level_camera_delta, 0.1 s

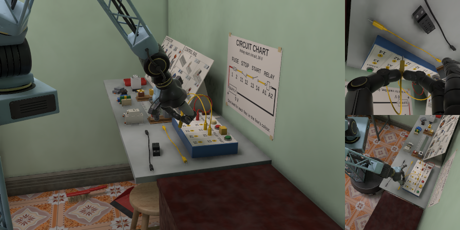R 29 441 1188, 31 85 43, -73 -7 67, 3, tips 0 -15 159, 30 100 175, 0 11 161, -30 99 175. Camera 565, 0 34 94, 100 0 0

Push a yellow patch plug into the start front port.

R509505482507492488497t500515490i500500500m500477484r500500500
